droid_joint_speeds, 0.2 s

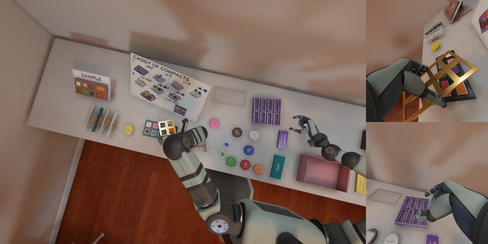R joints 129 37 27 124 1 26 -1, 507 -93 235, 10 66 -75, 99 -16 -1, 28, tips 13 11 104, 13 68 105, 5 36 63, -8 34 55. L joints 119 44 11 117 69 16 90, 321 484 99, 13 11 -99, 41 -91 -5, 81, tips 13 11 103, 18 -84 106, 3 -84 105, -11 -84 102. Torso joints 825. Base. Camera 278 388 1239, 12 3 -99, 22 -98 -1

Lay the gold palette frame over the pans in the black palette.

[0.00, 0.00, 0.00, 0.00, 0.00, 0.00, 0.00, 0.65, 0.000, 0.000, 0.000, 0.000, 0.000, 0.000, 0.000, 0.000, 0.000, 0.000, 0.000, 0.000, -0.17, -0.01, 0.11, -0.49, 0.03, -0.55, 0.17, 0.16, 0.000, 0.000, 0.000, 0.000, 0.000, 0.000, 0.000, 0.000, 0.000, 0.000, 0.000, 0.000, 0.000, 0.000, 0.000, 0.00]
